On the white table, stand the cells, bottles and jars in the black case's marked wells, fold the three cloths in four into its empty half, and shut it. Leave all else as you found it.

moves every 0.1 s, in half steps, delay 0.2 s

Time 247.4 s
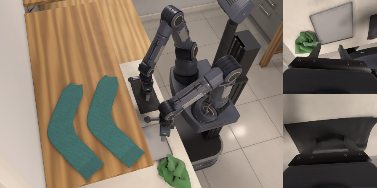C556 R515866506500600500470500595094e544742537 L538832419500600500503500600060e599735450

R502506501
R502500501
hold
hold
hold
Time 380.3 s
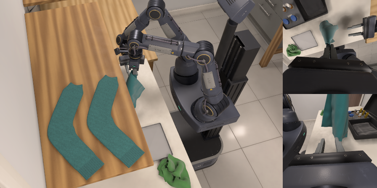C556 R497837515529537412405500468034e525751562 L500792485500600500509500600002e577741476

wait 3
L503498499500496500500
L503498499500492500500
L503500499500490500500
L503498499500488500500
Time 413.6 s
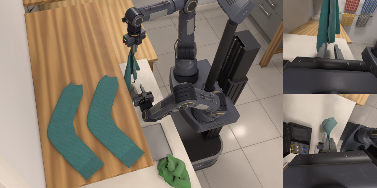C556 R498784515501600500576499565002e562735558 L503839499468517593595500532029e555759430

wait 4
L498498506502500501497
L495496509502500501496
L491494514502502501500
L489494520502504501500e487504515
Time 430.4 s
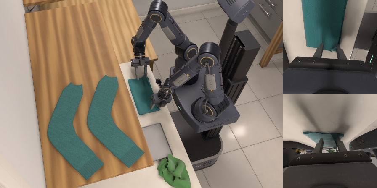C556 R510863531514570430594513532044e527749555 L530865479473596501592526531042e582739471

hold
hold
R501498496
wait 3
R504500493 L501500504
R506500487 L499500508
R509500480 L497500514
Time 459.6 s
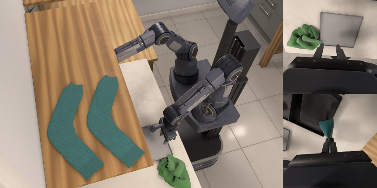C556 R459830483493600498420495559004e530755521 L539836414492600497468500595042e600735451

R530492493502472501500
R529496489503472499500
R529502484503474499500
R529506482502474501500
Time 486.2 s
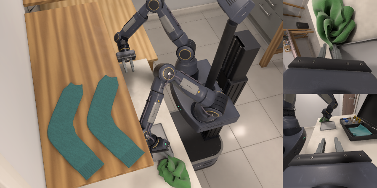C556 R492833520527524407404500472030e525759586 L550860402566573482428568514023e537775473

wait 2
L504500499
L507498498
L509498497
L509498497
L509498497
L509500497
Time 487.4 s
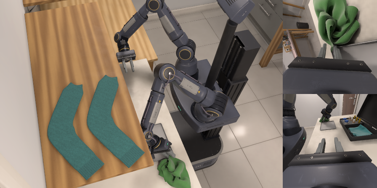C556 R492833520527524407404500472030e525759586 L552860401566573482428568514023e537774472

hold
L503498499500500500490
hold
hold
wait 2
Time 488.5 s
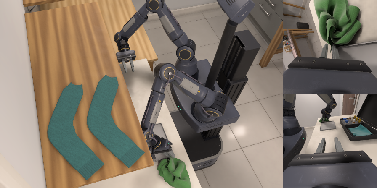C556 R492833520527524407404500472030e525759586 L553860401566573482428568514013e537774473

L505502504
hold
hold
L503500499500500500487
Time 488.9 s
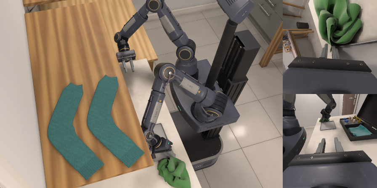C556 R492833520527524407404500472030e525759586 L554861402566573482428568514013e537774473

hold
hold
hold
hold
hold
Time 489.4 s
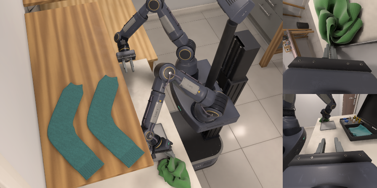C556 R492833520527524407404500472030e525759586 L554861402566573482428568514002e537774473

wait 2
L503492497501500503500
L502486494502500507500
L503478491504498512500
L503470486505498516500
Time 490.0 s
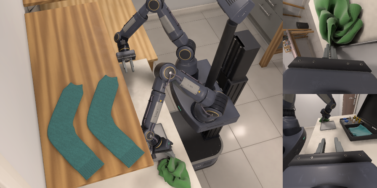C556 R492833520527524407404500472030e525759586 L554859401564575482427567515002e539772472

L501460484504500520500
L502454482505500523500
L503446480508500526500
L501438477508498528500
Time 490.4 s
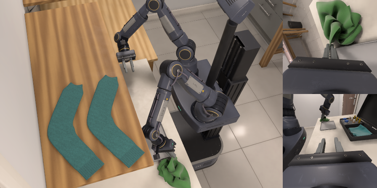C556 R492833520527524407404500472030e525759586 L554851398553584485418555517002e546761468

L498434480508498528500
L496432486508500526500e565452484
L496430488506500525500e565458488
L495432490506500525500e566462486
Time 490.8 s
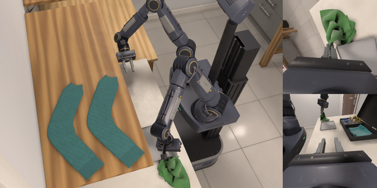C556 R492833520527524407404500472030e525759586 L553837394534593491408535519002e561748463

L495432490506500525500e566466484
L493428489508498528500e567468482
L493428489508498526500
L492428491507500523500
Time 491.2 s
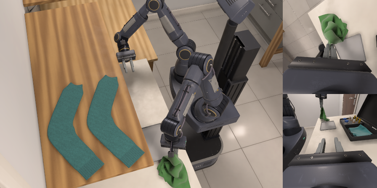C556 R492833520527524407404500472030e525759586 L551822392516599496403516519002e576740460

L493428496504500518500
L492428499504500514500
L490428505
L491428508
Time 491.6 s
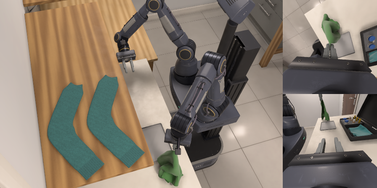C556 R492833520527524407404500472030e525759586 L549807390501600500402501520002e587737458

L490430509
L490430509
L490428509
L490428509
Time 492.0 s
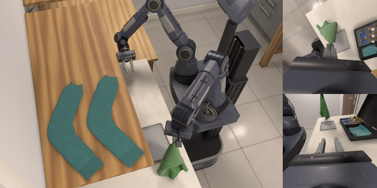C556 R492833520527524407404500472030e525759586 L547791392501600500402501520002e588737459

L490432511
L488440517
L483456532500498500500
L476472547500496500500e487504525
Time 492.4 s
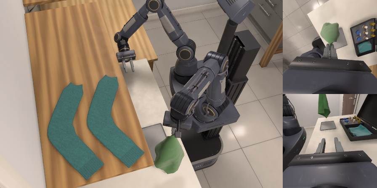C556 R492833520527524407404500472030e525759586 L544777395501600500402500520002e587737457

L472484558500496500500e488504536
L470492564501496503500e492504537
L469494566501494503500
L469494566500494500500
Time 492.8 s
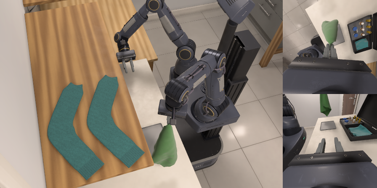C556 R492833520527524407404500472030e525759586 L538772407500600500401500517002e585738464

L468494565500496500500
L468494565500496500500
L470492564502494501500
L470492564502494501500
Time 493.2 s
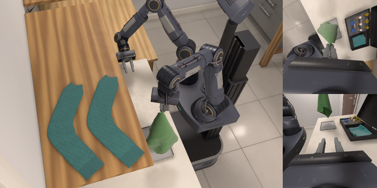C556 R492833520527524407404500472030e525759586 L530771421500600499401500513002e583739472

L470494564
L470496564500496500500
L471500566500496500500e497506522
L474502565501496503500e501502517
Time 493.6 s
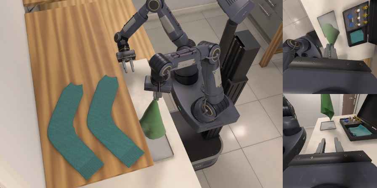C556 R492833520527524407404500472030e525759586 L523770435501600500400501509002e581741478

L475502563501496503500
L474502565e494506517
L473502567500496500500e496504511
L474502565
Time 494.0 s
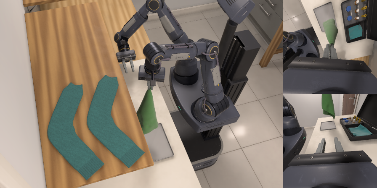C556 R492833520527524407404500472030e525759586 L517771450500600500400500507002e581742483

L474504565502496501500
L474504565e489506507
L477502556500498500500e491506503
L482502549500498500500
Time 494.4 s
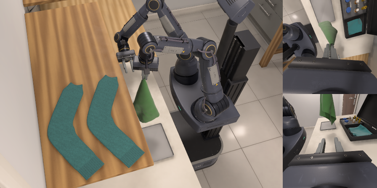C556 R492833520527524407404500472030e525759586 L510772464500600500400500504002e579744486

L483502543
L487500533501498503500
L492500525
L496500518500498500500
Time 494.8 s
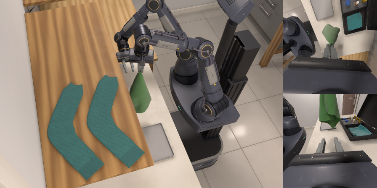C556 R492833520527524407404500472030e525759586 L506772474500600500400500503002e576746488

hold
L502498501
hold
hold
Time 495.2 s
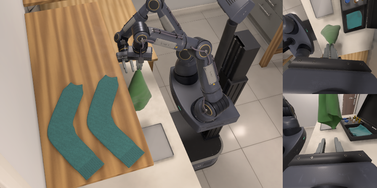C556 R492833520527524407404500472030e525759586 L505772476500600500400500502002e575746488

L503500499
hold
hold
hold
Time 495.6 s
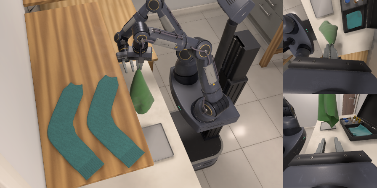C556 R492833520527524407404500472030e525759586 L505772477500600500400500502002e575746488

hold
hold
hold
hold
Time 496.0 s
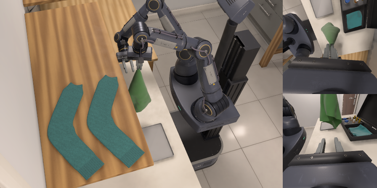C556 R492833520527524407404500472030e525759586 L505772477500600500400500502002e575746488

hold
hold
hold
hold
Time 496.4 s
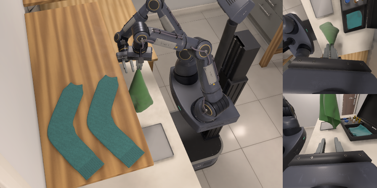C556 R492833520527524407404500472030e525759586 L505772477500600500400500502002e575746488

hold
hold
hold
hold
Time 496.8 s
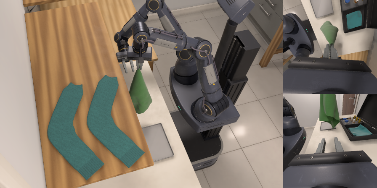C556 R492833520527524407404500472030e525759586 L505772477500600500400500502002e575746488

hold
hold
hold
hold
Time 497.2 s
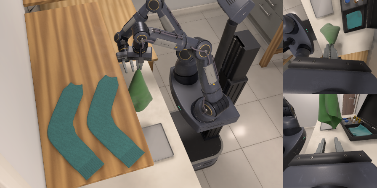C556 R492833520527524407404500472030e525759586 L505772477500600500400500502002e575746488

hold
hold
hold
hold
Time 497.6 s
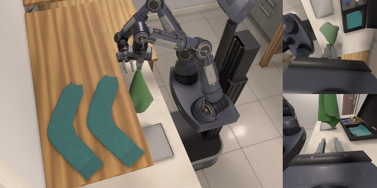C556 R492833520527524407404500472030e525759586 L505772477500600500400500502002e575746488

hold
hold
hold
hold
